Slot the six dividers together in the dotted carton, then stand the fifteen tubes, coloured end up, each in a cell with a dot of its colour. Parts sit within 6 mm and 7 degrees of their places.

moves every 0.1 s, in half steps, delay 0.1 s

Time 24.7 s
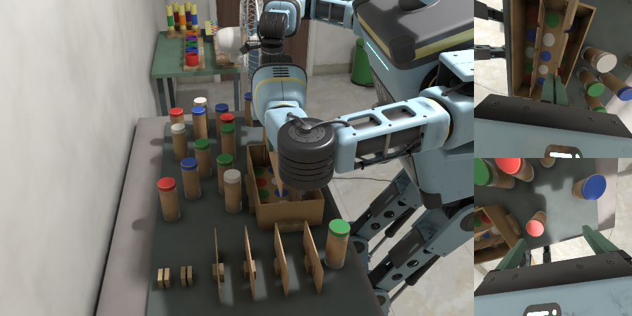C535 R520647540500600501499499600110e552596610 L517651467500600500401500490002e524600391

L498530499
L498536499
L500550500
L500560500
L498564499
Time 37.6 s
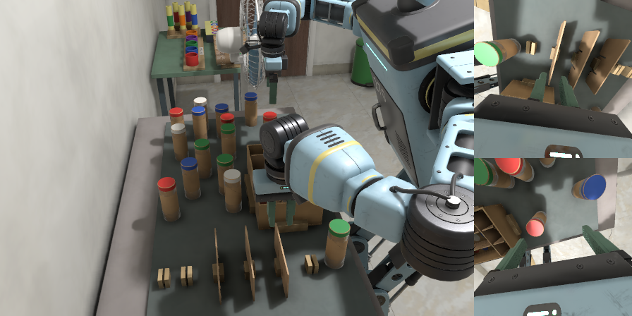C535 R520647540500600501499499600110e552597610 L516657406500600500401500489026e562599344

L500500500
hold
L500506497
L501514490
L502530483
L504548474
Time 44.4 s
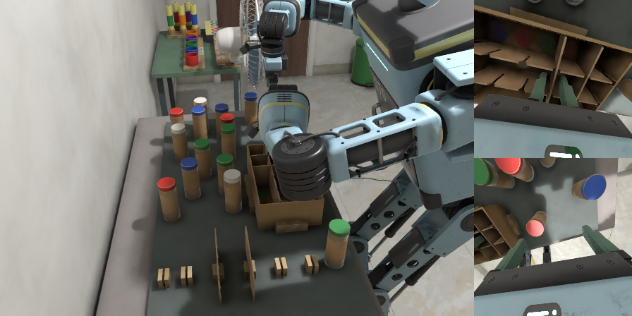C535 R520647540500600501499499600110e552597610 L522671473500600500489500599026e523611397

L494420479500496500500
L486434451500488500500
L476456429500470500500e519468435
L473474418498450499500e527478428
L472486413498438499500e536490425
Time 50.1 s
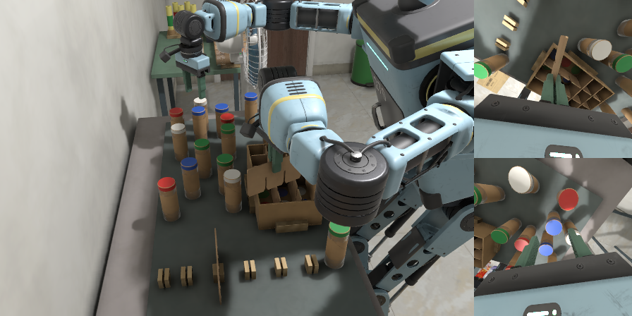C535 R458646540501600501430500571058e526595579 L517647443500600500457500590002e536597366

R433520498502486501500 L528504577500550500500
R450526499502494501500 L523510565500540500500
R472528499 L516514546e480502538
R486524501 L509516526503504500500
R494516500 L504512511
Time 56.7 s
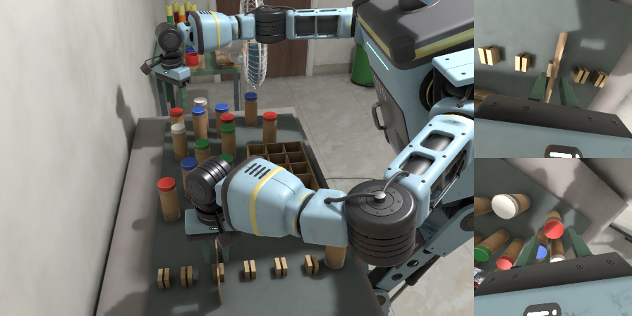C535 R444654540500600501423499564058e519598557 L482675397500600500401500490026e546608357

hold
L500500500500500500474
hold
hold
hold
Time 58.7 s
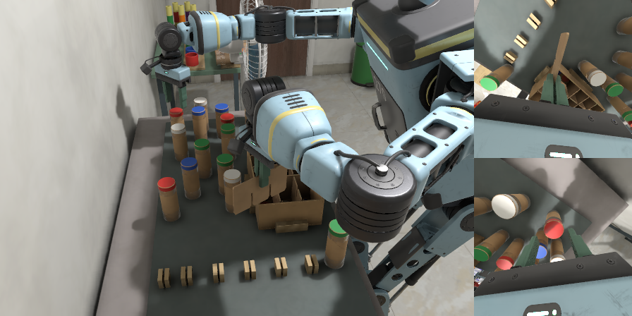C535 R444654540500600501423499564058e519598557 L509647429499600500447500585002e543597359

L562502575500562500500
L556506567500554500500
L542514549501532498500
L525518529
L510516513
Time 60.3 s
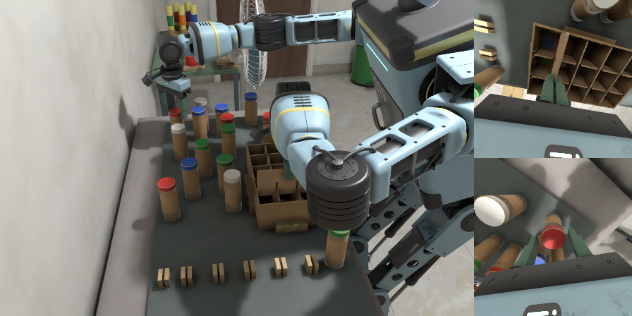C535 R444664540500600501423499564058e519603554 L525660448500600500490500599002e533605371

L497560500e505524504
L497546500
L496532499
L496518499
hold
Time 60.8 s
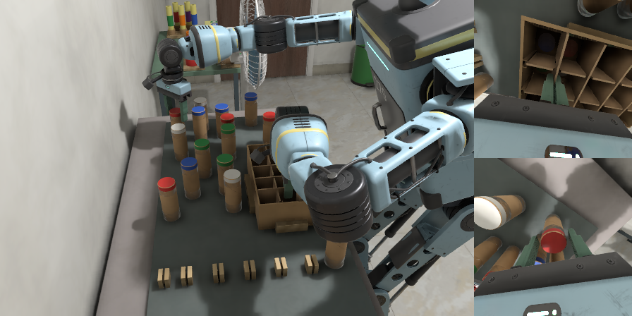C535 R444666540500600501423499564058e519604553 L525674448500600500490500599002e535611372

hold
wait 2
R497500500
hold
R497502500
hold
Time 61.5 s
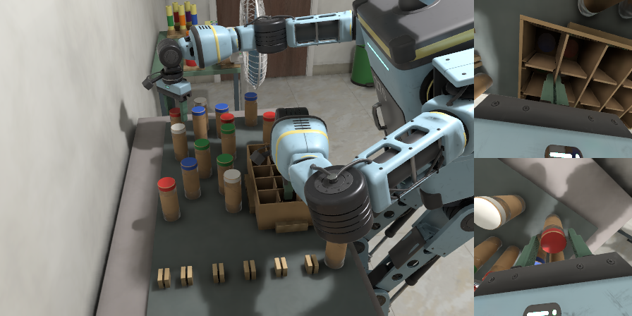C535 R443666540500600501423499564058e519604553 L525674448500600500490500599002e535611372

hold
R498500499500500500481 L496504499500500500524
hold
hold
hold
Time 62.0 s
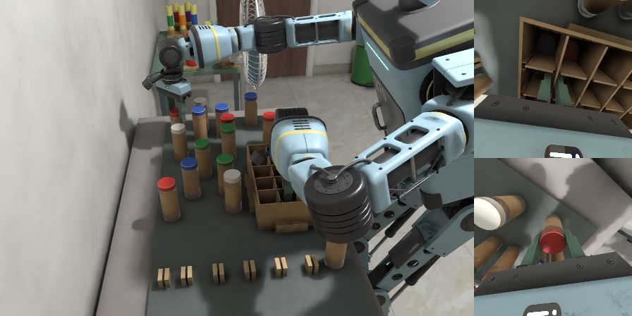C535 R443666540500600501423499564044e519604553 L525675448500600500490500599010e535612372

R500498500 L502496501
R500484500500500500495 L500482500
R500464500 L500464500
R500432500 L500438500
R500408500e498448511 L496416502
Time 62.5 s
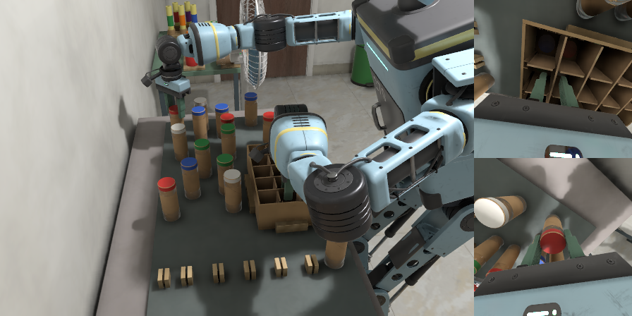C535 R443662540500600501423499564043e519602554 L525671448500600500490500599026e534610372

R502394501e500440506 L485412503
R506396500e500446503 L476424506498498499500
R520410489e506458529 L471444509500488500500
R538434480e512472553 L469464508500478500500
R553452475 L468472509500474500500
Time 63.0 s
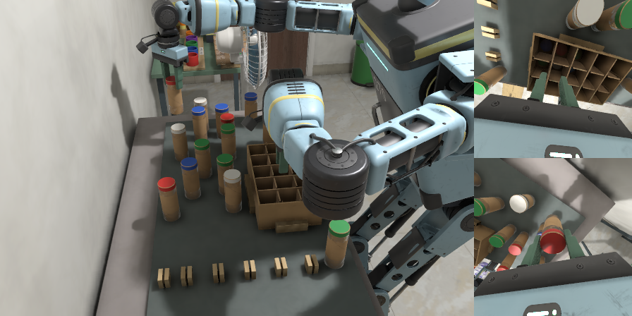C535 R445636539500600501423499564043e519588558 L520651449500600500486500599026e532599373

R568476467 L468480509500472500500
R577490463 L465488510500472500500
R586496458 L460492510500470500500
R596500453e519504548 L454494511500466500500
R600502451e517502538 L453496512500464500500
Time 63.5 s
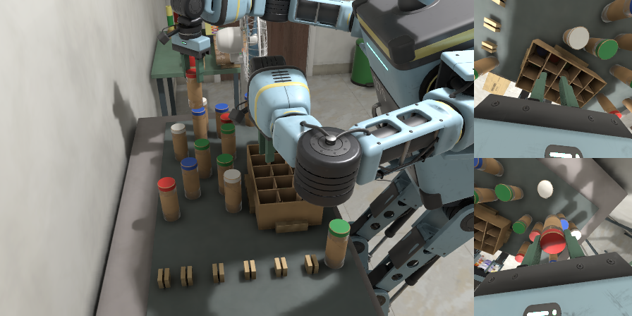C535 R464629529499600501423499564043e525587575 L510645452501600500460500592026e529596377

R601502450e513502527 L453498512499464502500
R601502450 L453500512499464502500
R600504451 L454504511500464500500
R598502450 L453504512502468501500
R598502450 L454506511502474501500
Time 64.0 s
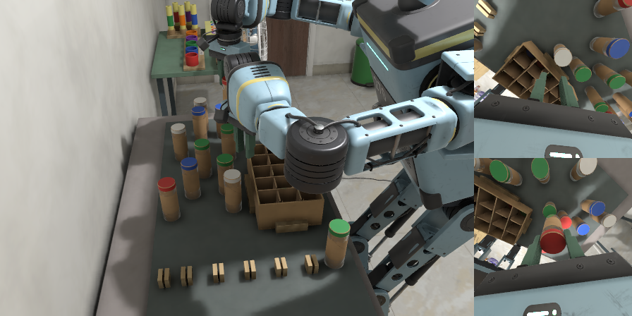C535 R491629516499600501423498564043e528588582 L497645455501600500431501572026e526596385

R600504449e493494486 L464512508500486500500
R600506449 L475516508
R600512449 L487514502
R596520450 L497510500
R585532457 L500506500
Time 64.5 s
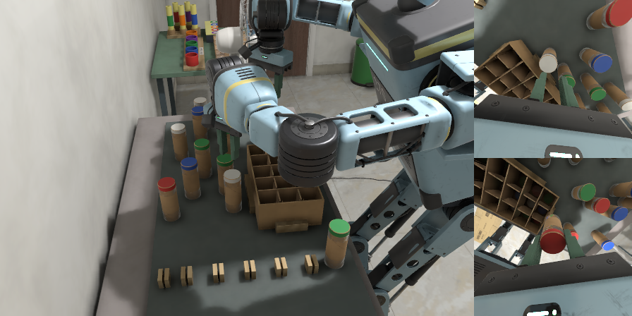C535 R518630502499600501423498564043e526587577 L488648457501600500423501563026e524597390

R566540467
R538542480
R518536492
R505522497
R500512500
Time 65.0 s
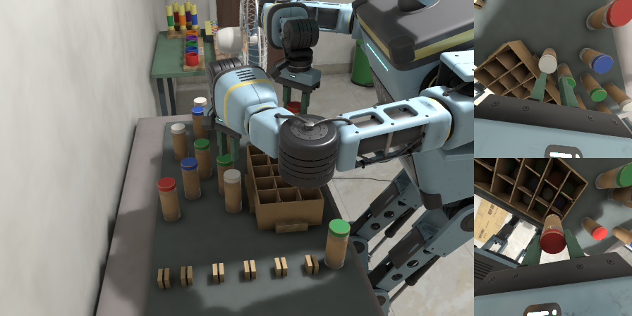C535 R533640495500600501423499564043e522592570 L488649457501600500423500563026e524598390

R500506500
hold
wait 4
R502498501
hold
hold
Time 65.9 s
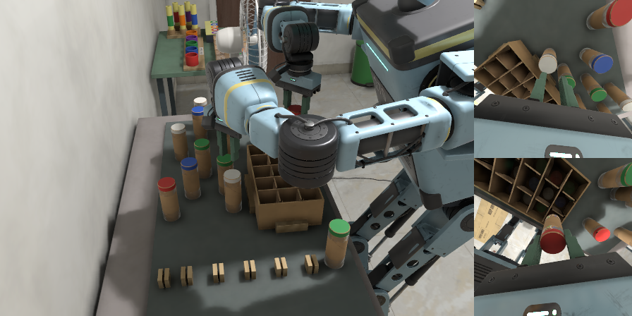C535 R534641495500600501423499564043e522593570 L488649457501600500423500563026e524598390

R500502500
R500510500
R499520502
R499530502e502510504
R500538500
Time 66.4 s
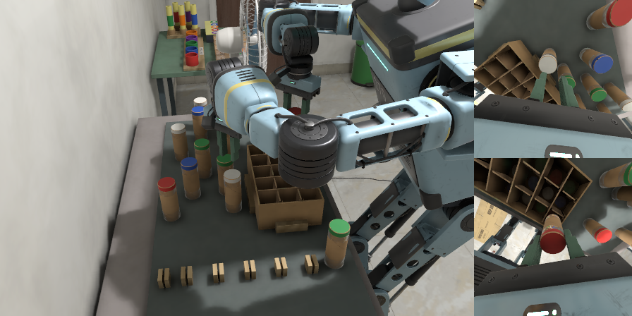C535 R534644495500600501423499564043e522594570 L488649457500600500423500563026e524598389

R500548500
R500560500
R500560500
R500556500
R500542500
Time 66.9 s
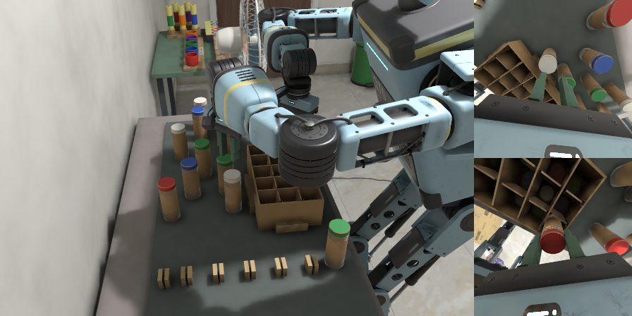C535 R534659495500600501423499564043e523602571 L488649457501600500423500563026e524598390

R500528500
R500514500
R500504500
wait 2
R500500500500500500515 L500500500500498500532
hold
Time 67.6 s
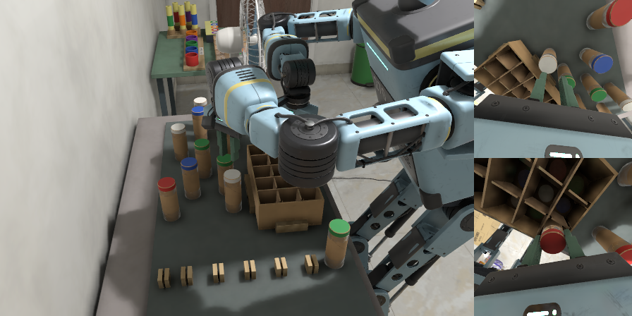C535 R534665495500600501423499564043e524606571 L488649457500600500423500563026e524598390

hold
hold
hold
hold
R500492500 L498498506
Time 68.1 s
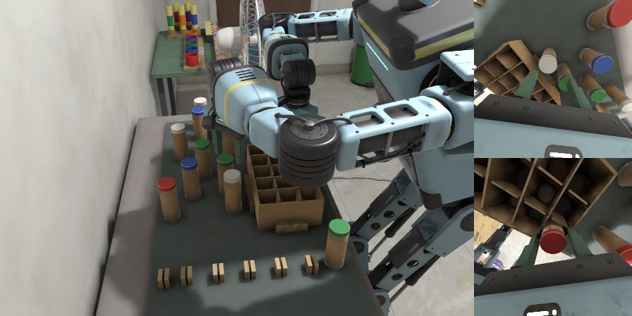C535 R534665495500600501423499564058e524606571 L488649457500600500422500563058e524598390

R500478500 L491492513
R500460500 L481488531
R499446502500504500500 L467492554
R494448516500512500500 L457496571
R483460541500518500500e513470543 L451498579
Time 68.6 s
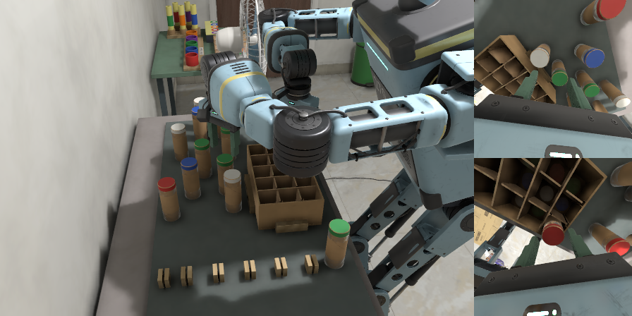C535 R534657495500600501424499565058e523602571 L484647464501600500422501563058e521596398

R472474566500524500500e528476569 L448502582
R464488582500528500500 L451506582
R460496592500530500500 L456514573
R460500595500530500500 L463526558
R459500594500530500500 L475530539
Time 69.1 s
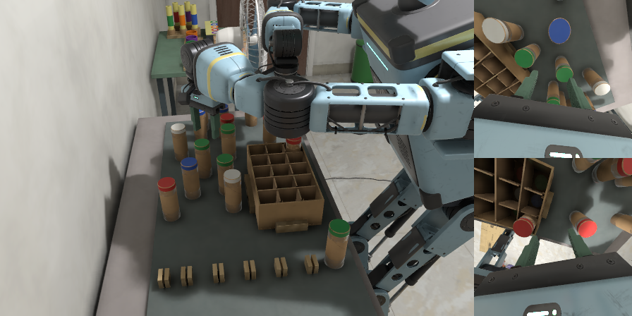C535 R526650513500600501441499581058e532597590 L471649486501600500422501563058e520596427

R459500591500530500500 L487526518
R460500592500532500500e560492559 L495520503
R459498594502532501500e558490552 L497514500
R459498594502530501500e554494544 L500508500
R459500594500530500500e551498539
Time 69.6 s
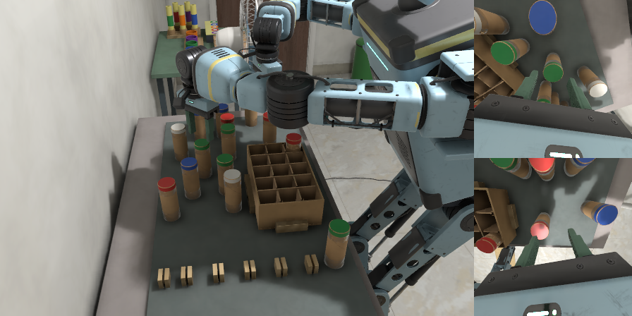C535 R515650539500600501468499595058e549596608 L467655491500600500422500563058e522598437

R461504588500528500500e543498529 L500500500
R467506578502522501500
R473510559502514501500
R484516537
R491514516500502500500
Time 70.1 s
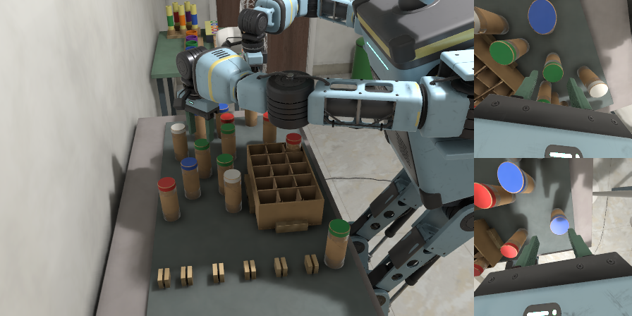C535 R506652562500600501490499599058e560596616 L468655491500600500422500563058e522598437

R496512505
hold
R500502500
hold
hold
L500512500
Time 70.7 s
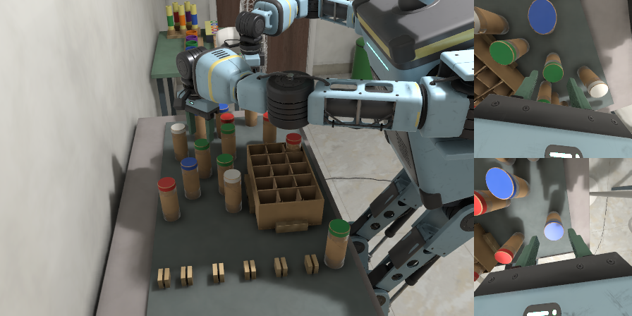C535 R504654564500600501491499600058e561597616 L468655491500600500422500563058e522598437

L498524499
L498536499
L500542500
L500538500
L498526499
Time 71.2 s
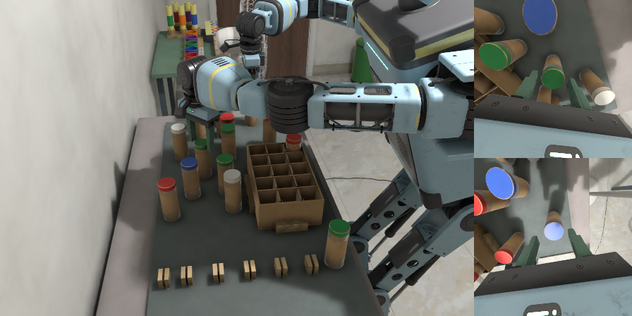C535 R505654564500600501491499600058e561597616 L468663491501600500422501563058e522602437

L500514500
hold
L500500500
hold
L500500500500500500481
hold
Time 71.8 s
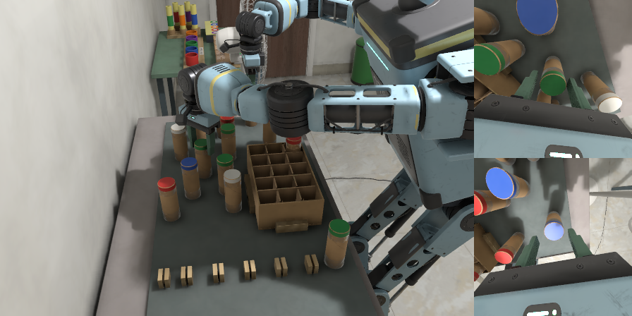C535 R505654564500600501491499600058e561597616 L468666491500600500422500563058e523604438

hold
hold
L500498500
L500486500500500500495
L500468500
L500440500
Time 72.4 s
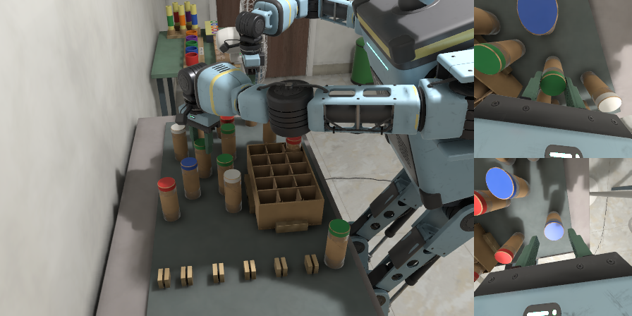C535 R504654564500600501491499600058e561597616 L468665491500600500422500563043e522603438

L504418498
L511406494
L522406487
L538412477
L553424469
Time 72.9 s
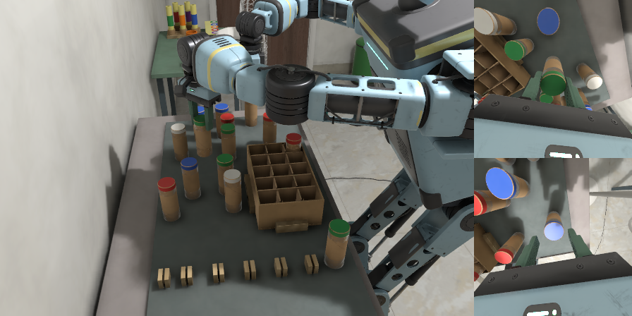C535 R505654564500600501491499600058e561597616 L470643490500600500422500563043e521592432

L569446459
L580466453
L586484450
L586498450
L587514451
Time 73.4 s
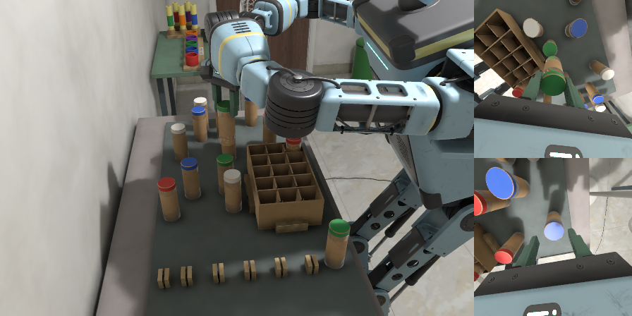C535 R505654564500600501491499600058e561597616 L486630480499600500422499563043e520587409

L583524453
L568538461
L550546472
L527544484
L511534494
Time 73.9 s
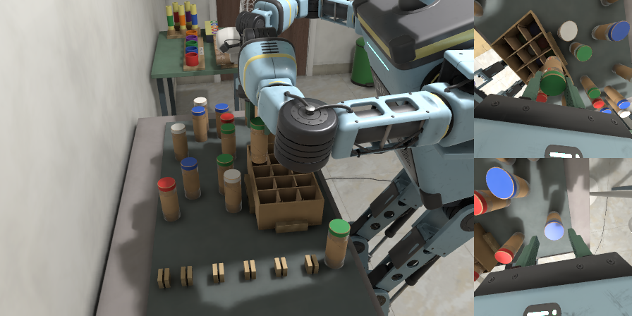C535 R505654564500600501491499600058e561597616 L509637467500600500422500563043e523593392

L503522500
L500512500
hold
hold
hold
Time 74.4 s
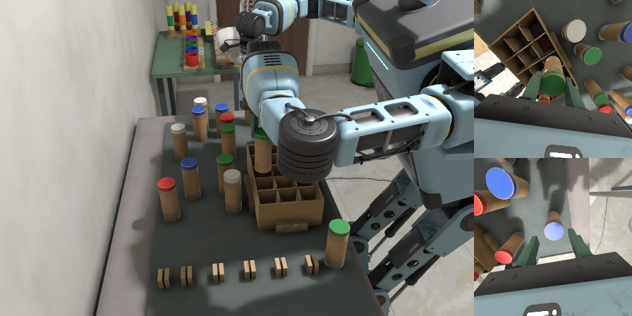C535 R505654564500600501491499600058e561597616 L510642466500600500422500563043e523596391

R502512501 L499510502
R500526503 L497520500
R500542503 L498530499
R500548503 L498538499
R500542500 L500550500e501520498
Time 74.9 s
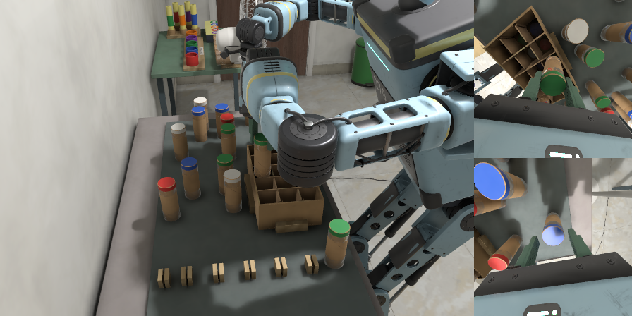C535 R505659564500600501491499600058e561599616 L510646466501600500422500563043e524598391

R500530500 L499558502
R500516500 L500562500
L500556500
L498542499
L500528500
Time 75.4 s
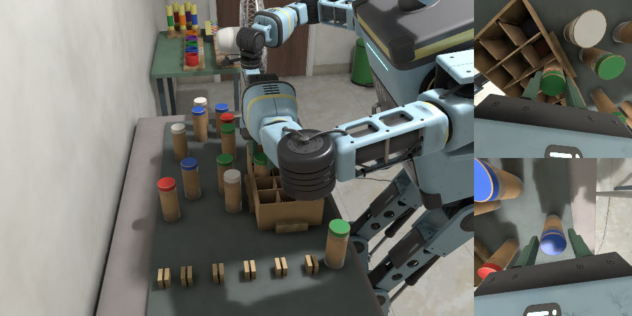C535 R505666565500600501491499600058e561601616 L510663466501600500422500563043e524605390

L500514500
hold
hold
hold
R500500500500500500481 L500504500500500500515
hold
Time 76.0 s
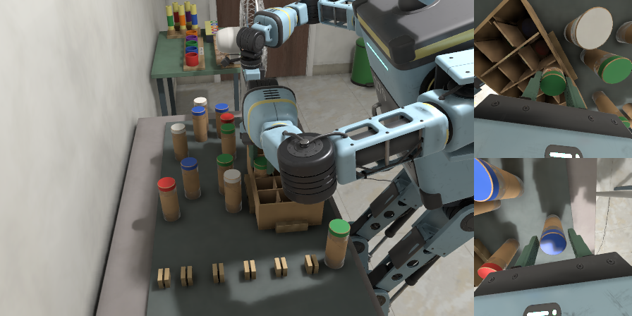C535 R505666565500600501491499600058e561601616 L510665466501600500422500563043e525607390

hold
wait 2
R500500500500500500495
R500492500 L500492500
R500476500 L500478500
R501450498500498500500 L500460500
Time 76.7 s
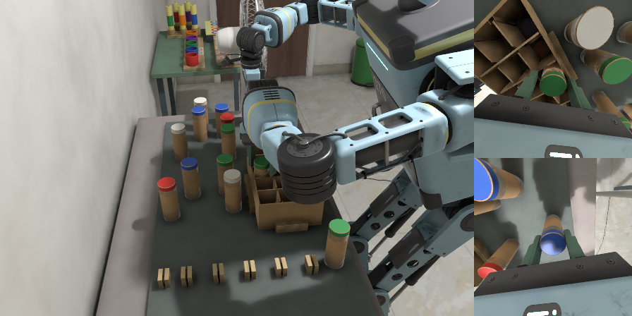C535 R505666565500600501491499600043e561601616 L510665466501600500422500563058e525607390

R502422494500492500500e499470502 L500446500
R503404484500486500500e491464498 L485448495
R507404467501482498500e481468489 L459460486
R511414444501480498500 L433474479
R514428422500478500500 L413486472
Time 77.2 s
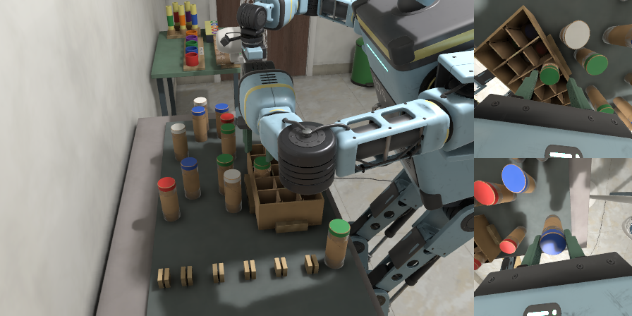C535 R506645561500600501481499598043e559594615 L506653465501600500422500563058e524601390

R519450411500478500500 L405502469
R520460404500478500500 L403498469
R521470399498478499500e438478444 L403498469
R521482396498478499500e439478439 L403498469
R522490395500478500500 L403498469
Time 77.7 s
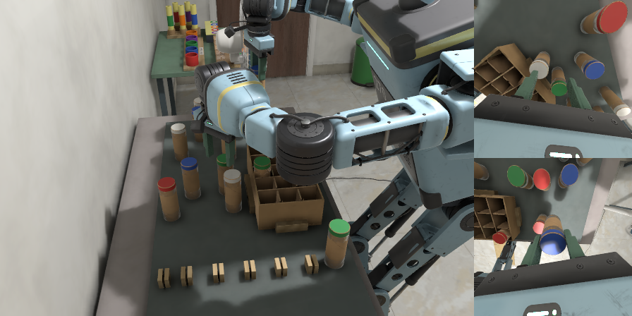C535 R510631539500600501463499593043e544588604 L482651457501600500422501563058e523599393

R522494395500478500500 L401498470
R521496396498478499500 L407502473
R519500398498478499500 L420506476
R522502398500478500500e455492411 L438510483
R521500396500480500500e462488406 L459514489499500504500
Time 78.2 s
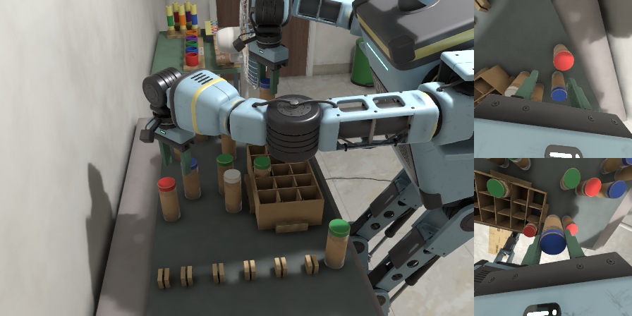C535 R516629507500600501442499582043e528586582 L455652449502600500422501563058e520597409

R522500395498478499500e469490402 L480516493
R522498392497478500500 L491512498
R521502399499480502500 L499510502
R519506411500482500500
R515520431500486500500
